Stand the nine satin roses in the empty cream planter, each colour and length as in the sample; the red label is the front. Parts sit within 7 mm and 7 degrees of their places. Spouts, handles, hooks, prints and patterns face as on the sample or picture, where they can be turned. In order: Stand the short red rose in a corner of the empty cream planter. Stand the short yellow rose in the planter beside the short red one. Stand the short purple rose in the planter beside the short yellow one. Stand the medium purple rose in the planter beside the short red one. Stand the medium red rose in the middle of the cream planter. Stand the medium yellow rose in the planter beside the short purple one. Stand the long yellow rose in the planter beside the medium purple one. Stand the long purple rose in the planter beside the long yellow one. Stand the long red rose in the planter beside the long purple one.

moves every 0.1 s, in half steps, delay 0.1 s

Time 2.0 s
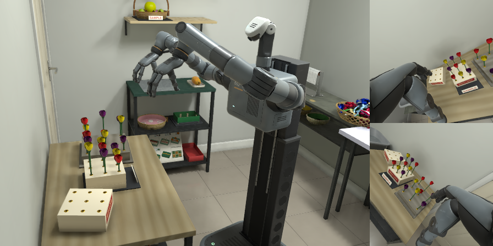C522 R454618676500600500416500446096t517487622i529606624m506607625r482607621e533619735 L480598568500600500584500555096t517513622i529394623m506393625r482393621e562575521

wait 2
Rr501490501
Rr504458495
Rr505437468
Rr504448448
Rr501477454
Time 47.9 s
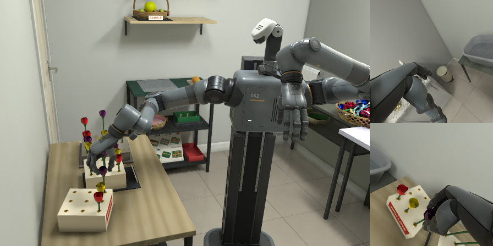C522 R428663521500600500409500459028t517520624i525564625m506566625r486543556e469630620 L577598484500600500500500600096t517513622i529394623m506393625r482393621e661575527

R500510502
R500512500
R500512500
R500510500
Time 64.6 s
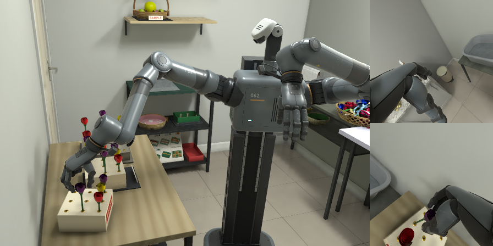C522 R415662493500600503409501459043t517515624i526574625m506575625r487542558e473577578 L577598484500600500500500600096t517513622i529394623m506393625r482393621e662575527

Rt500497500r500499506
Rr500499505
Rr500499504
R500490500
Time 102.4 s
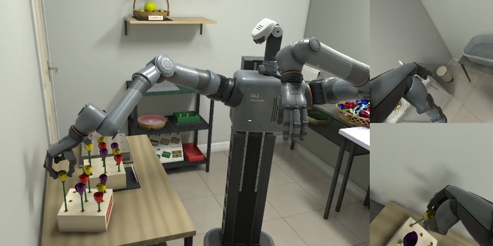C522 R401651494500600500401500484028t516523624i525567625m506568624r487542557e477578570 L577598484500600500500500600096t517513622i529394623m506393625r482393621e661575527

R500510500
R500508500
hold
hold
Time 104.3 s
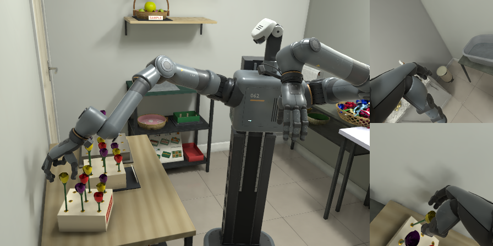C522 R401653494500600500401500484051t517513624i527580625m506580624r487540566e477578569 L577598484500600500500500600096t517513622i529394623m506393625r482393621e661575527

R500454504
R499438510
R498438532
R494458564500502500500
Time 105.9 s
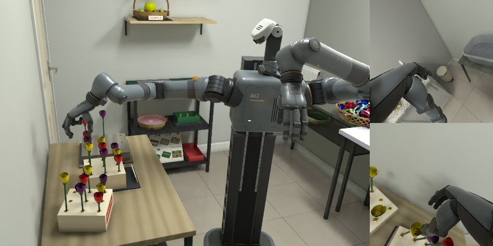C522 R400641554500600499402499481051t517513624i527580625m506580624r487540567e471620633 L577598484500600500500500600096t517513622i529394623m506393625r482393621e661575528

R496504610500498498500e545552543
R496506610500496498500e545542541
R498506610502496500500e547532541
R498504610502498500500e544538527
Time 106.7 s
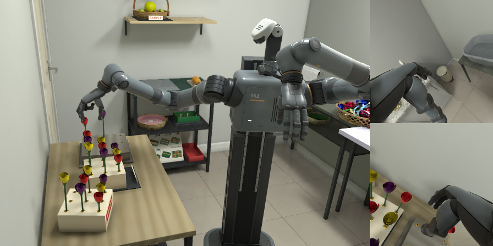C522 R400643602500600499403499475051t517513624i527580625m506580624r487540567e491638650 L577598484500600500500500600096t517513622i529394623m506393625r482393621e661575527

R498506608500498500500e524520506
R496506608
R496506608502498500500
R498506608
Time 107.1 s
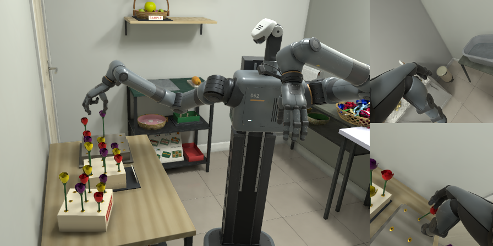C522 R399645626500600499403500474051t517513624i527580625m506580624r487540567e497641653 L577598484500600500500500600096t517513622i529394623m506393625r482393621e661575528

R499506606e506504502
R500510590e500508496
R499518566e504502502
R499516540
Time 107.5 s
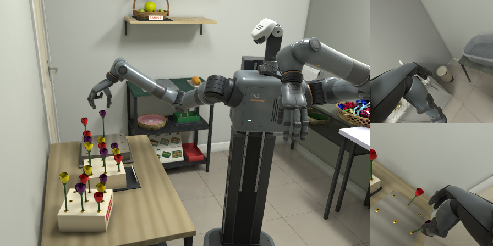C522 R399647649500600499404500473051t517513624i527580625m506580624r487540567e499640655 L578598484500600500500500600096t517513622i529394623m506393625r482393621e661575527

hold
R500500502
hold
hold
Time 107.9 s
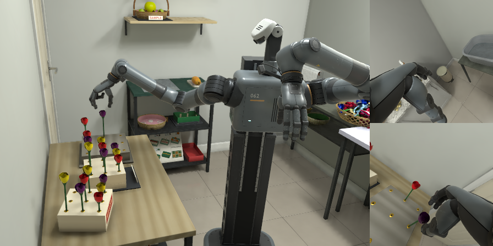C522 R399649654500600500404500473051t517513624i527580625m506580624r487540567e500640656 L578598484500600500500500600096t517513622i529394623m506393625r482393621e661575528

hold
R500520496t500504500i500497500m500497500
R500538494t500505500i500495500m500495500
R500540496t500505500
R500532498t500505500i499495500m500495500
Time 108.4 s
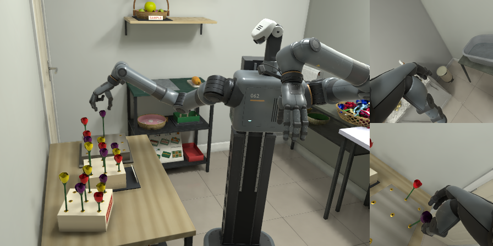C522 R399653653500600500404500473046t517515624i526578625m506578624r487540567e501642655 L578598484500600500500500600096t517513622i529394623m506393625r482393621e661575528

R500518500t500504500i499494500m500495500
Rt500504500i499494500m500495500
Rt500504500i499494500m500495500
Rt500505500i499494500m500495500
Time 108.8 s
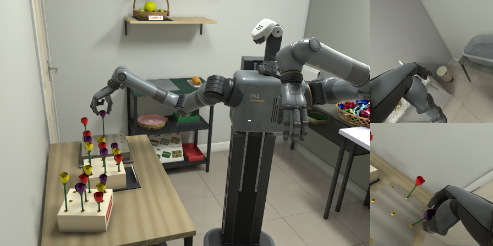C522 R399657653500600500404500473034t517520624i526571625m506571624r487540567e502644654 L577598484500600500500500600096t517513622i529394623m506393625r482393621e661575528

R500500500t500505500i499494500m500495500
Rt500502499i500498499m500500499
Rt500507498i500497499m500499499r500500499
Rt501511497i500496498m500497498r500500497
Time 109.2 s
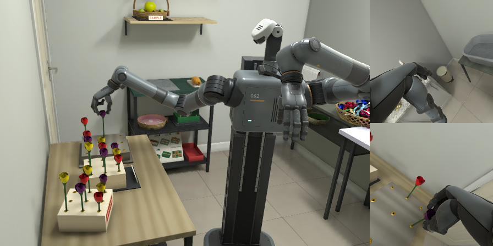C522 R399657653500600500404500473030t517521624i525567625m506568625r487540567e502644654 L578598484500600500500500600096t517513622i529394623m506393625r482393621e661575528

Rt501512498i500495499m500496499
Ri500494499m500495499r500500497
R502496500r500500497
R502474500t501510498r500500497
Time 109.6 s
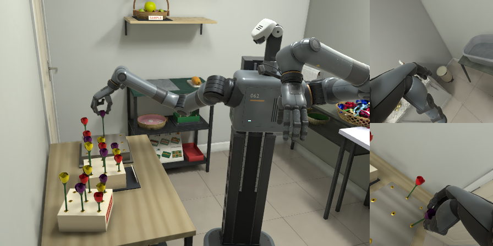C522 R399657653500600500404500473028t517524623i525567625m506569624r487540564e502644654 L577598484500600500500500600096t517513622i529394623m506393625r482393621e661575528

R500448500r500500497
R500420500
R502402500r500501497e466462500
R502394498e457462491
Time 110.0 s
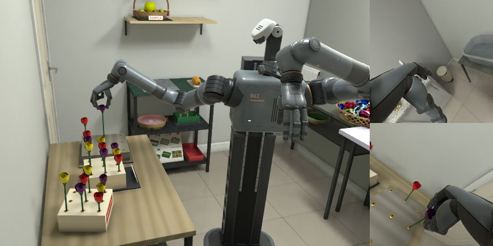C522 R399647653500600500404500473028t517523624i525567625m506569624r487540560e500640656 L577598484500600500500500600096t517513622i529394623m506393625r482393621e661575528

R500394498e458452495
R500392496r500501498
R501392492
R501398480
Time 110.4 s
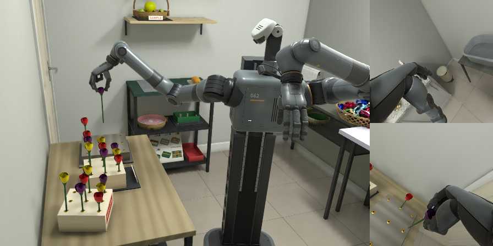C522 R399623653500600500404500474028t517523624i525567625m506569624r487541558e491629655 L577598484500600500500500600096t517513622i529394623m506393625r482393621e661575527

R503406464
R502428440
R500450416
R501470400
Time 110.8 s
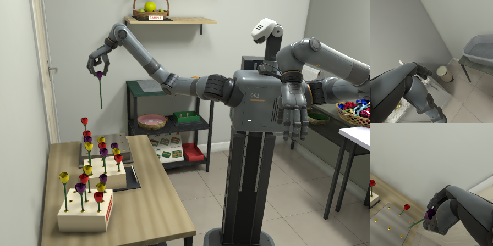C522 R399603645500600500404500474028t517523624i525567625m506569624r487542556e485617653 L578598484500600499500501600096t517513622i529394623m506393625r482393621e661575527

R501484394
R502492392500502500500
R501496394
R501498394500502498500
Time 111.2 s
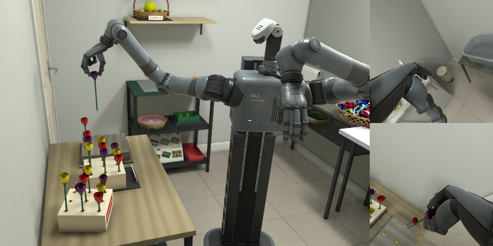C522 R399599625500600500403500474028t517523624i525567625m506569624r487542556e479616648 L577598484500600500500500600096t517513622i529394623m506393625r482393621e661575528

R502500392500504498500e478488470
R502500392e478488468
R501500394498502500500e478482468
R503500394498504500500
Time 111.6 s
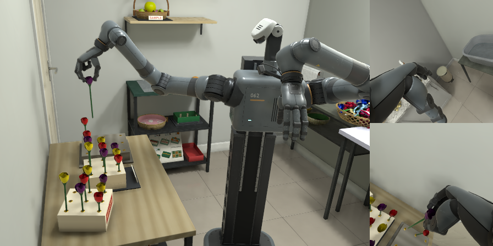C522 R399599602500600501403501477028t517523624i525567625m506569624r487542556e474613641 L577598484500600499500501600096t517513622i529394623m506393625r482393621e662575527

R503500394500504502500
R502500392500502502500
R502500392500502500500
R501500394500504500500e481464453
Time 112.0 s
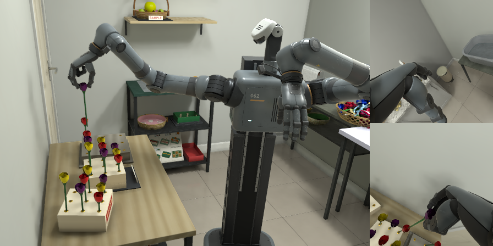C522 R399599575500600500402500479028t517523624i525567625m506569624r487542556e469608631 L577598484500600499500501600096t517513622i529394623m506393625r482393621e661575527

R501500394e482470443
R501500394498502500500e483472433
R501498394498504500500
R501500394
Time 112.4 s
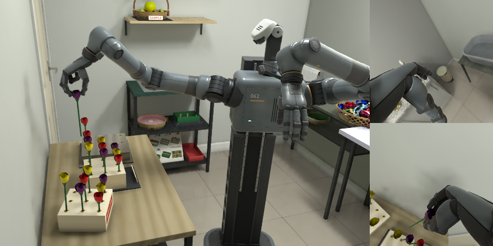C522 R399599551501600501402501481028t517523624i525567625m506569624r487542556e465601618 L578598484500600499500501600096t517513622i529394623m506393625r482393621e661575528

R503504394500502502500
R503508394
R503516396498502502500
R501532406
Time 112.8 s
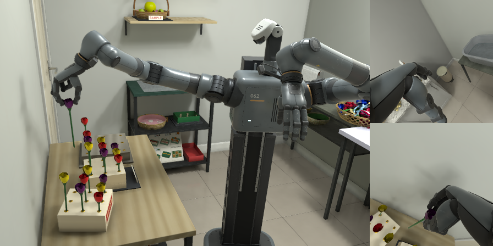C522 R400600527500600501401501483028t517523624i525567625m506569624r487542556e464590603 L577598484500600499500501600096t517513622i529394623m506393625r482393621e661575528

R499550422t502510498m500495498r500501500
R500574448
R498596472
R499606490
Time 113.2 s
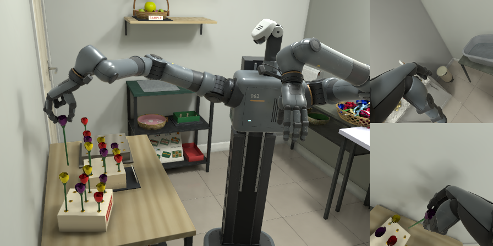C522 R400611510500600501401500484028t517523624i525567625m506568624r486543556e468582592 L578598484500600500500500600096t517513622i529394623m506393625r482393621e661575528

R498602498
R498584500
R500560502
R502530500
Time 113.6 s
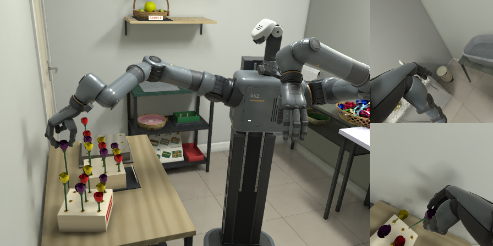C522 R399630508500600501401500484028t518523624i525567625m506568624r486543556e467584593 L577598484500600499500501600096t517513622i529394623m506393625r482393621e661575528

R502510502
hold
hold
hold
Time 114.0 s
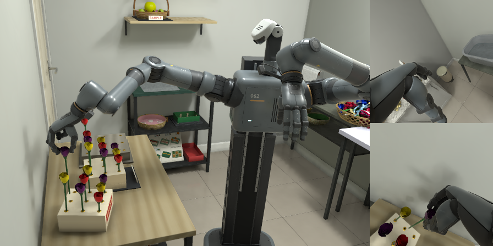C522 R400636509500600500401500484028t518523624i525567625m506568624r486543556e466584594 L577598484500600500500500600096t517513622i529394623m506393625r482393621e661575528

hold
R500498498
R502498496
hold
hold
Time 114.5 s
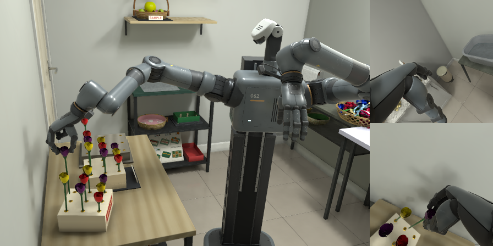C522 R400636508500600500401500484028t518523624i525567625m506568624r486543556e467584593 L577598484500600500500500600096t517513622i529394623m506393625r482393621e661575528

R500500502
hold
R500502500
R502506496
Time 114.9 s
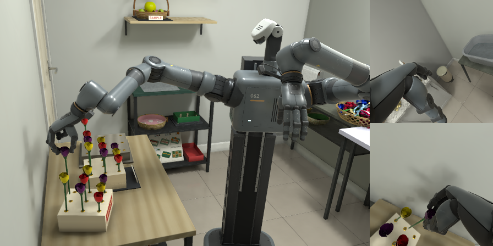C522 R400636508500600500401500484028t518523624i525567625m506568624r486543556e467584594 L577598484500600500500500600096t517513622i529394623m506393625r482393621e661575528

R502508494
R502508496
R502508496
R502510496
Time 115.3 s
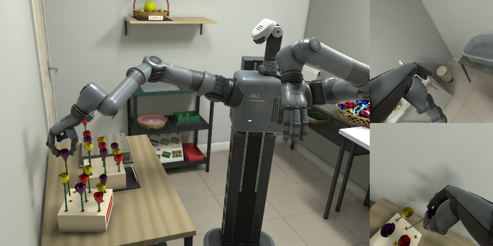C522 R400638507500600500401500484028t518523624i525567625m506568624r486543556e467584593 L578598484500600500500500600096t517513622i529394623m506393625r482393621e661575528

R502510498
R502510498
R502510498t500510498i500493498m500496499
R500510500
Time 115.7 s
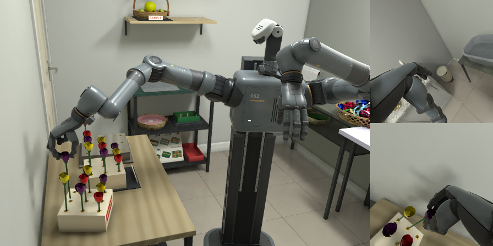C522 R400640506500600500401500484028t518523624i525567625m506568624r486543556e467583592 L577598484500600500500500600096t517513622i529394623m506393625r482393621e661575528

R500510502
R500510500
R500510500
R500510500
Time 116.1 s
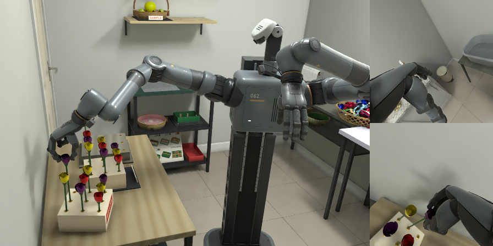C522 R400643506500600500401500484028t517523624i525566625m506568624r486543556e467583591 L577598484500600500500500600096t517513622i529394623m506393625r482393621e661575528

R500510500
R500510500
R500510500
R502512500
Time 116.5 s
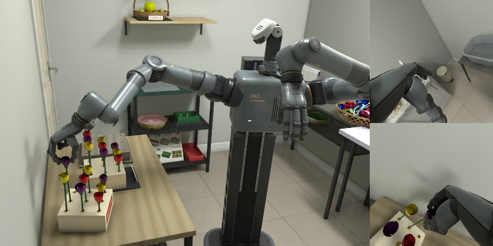C522 R400645506500600500401500484028t517523624i525566625m506568624r486543556e467583591 L577598484500600500500500600096t517513622i529394623m506393625r482393621e661575528

R502510500
R500510500
R500510500
R500510502
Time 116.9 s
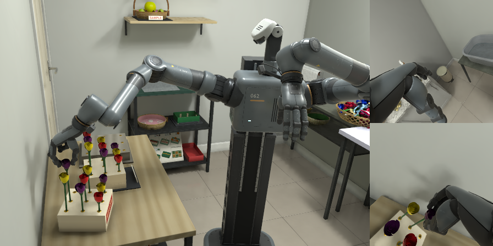C522 R400648506500600500401500484028t517523624i525566625m506568624r486543556e467583590 L577598484500600500500500600096t517513622i529394623m506393625r482393621e661575528

R500510502
R500510500e504494494
R500510500e504492494
R500510498
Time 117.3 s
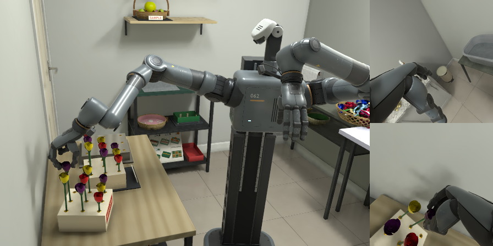C522 R400650507500600500401500484028t517523624i525566625m506568624r486543556e468582589 L577598484500600500500500600096t517513622i529394623m506393625r482393621e661575528

R500512500
R500510502
R500510502
R500508500
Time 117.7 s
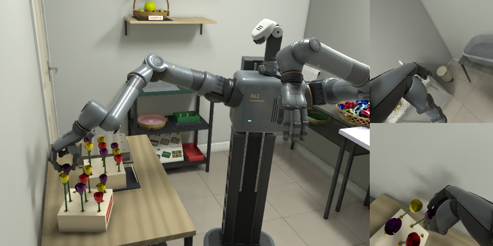C522 R401653506500600500401500483028t517523624i525566625m506568624r486543556e468582588 L578598484500600500500500600096t517513622i529394623m506393625r482393621e661575528

hold
hold
hold
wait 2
R500498502
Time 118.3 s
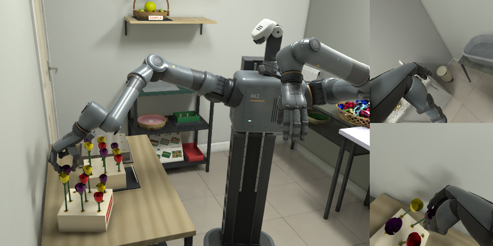C522 R401654506500600500401500484028t517523624i525566625m506568624r486543556e469581588 L577598484500600500500500600096t517513622i529394623m506393625r482393621e661575528

hold
R500498502
hold
Rt502510498
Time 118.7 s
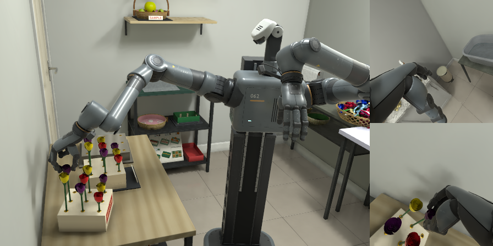C522 R400653507500600500401500484028t517523624i525566625m506568624r486543556e468582588 L577598484500600500500500600096t517513622i529394623m506393625r482393621e661575528

Rt502507499i500496499m500497499
Rt500502500i500499500m500499500
Rt499499500i500501500m500501500
Rt499499500i500501500m500502500
